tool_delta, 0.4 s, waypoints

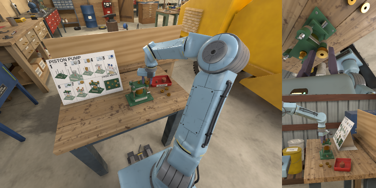R 57 421 553, 1 100 1, 99 -1 -14, 37. Base. Camera 573, 0 69 73, 100 0 0

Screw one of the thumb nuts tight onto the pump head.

R502497500500500486481 B500500500
